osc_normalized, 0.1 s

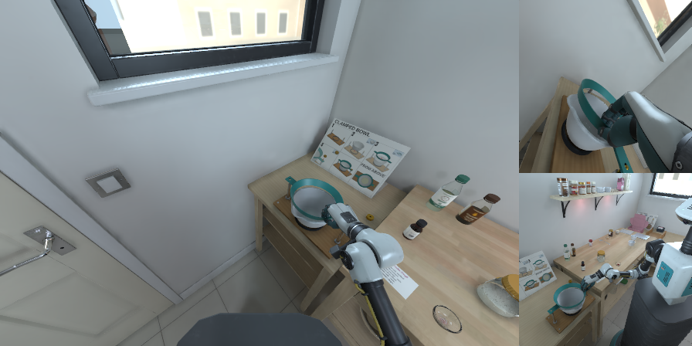R 449 -251 164, 47 9 -88, 85 23 48, 1, tips 14 37 124, 20 54 125, 4 53 125, -12 52 121, -27 50 108. Base. Head 0 41. Camera 76 -5 719, 75 0 -66, 0 -100 0

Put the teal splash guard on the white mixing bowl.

[0.002, 0.007, -0.011, -0.018, 0.003, -0.007, 1.00, 0.000, 0.000, 0.000, 0.000, 0.000, 0.000, 0.000, 0.000, 0.000, 0.000, 0.000, 0.000, 0.000, 0.000, 0.000, 0.000, 0.000, 0.000, 0.000, 0.000]
